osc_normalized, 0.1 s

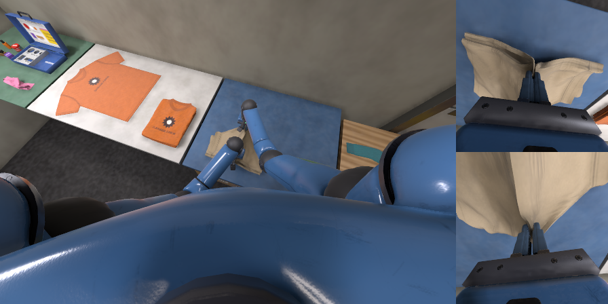R 590 -171 903, 8 -4 -100, 42 91 0, 10. L 403 -83 904, 14 -7 -99, 42 91 -1, 4. Base. Head -6 67. Camera 88 -6 1735, 38 -4 -92, -11 -99 0

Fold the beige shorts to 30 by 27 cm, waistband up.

[-0.001, 0.000, -0.024, 0.000, 0.000, 0.000, 0.88, -0.006, 0.007, -0.024, 0.000, 0.000, 0.000, 1.00, 0.000, 0.000, 0.000, 0.000, 0.000]
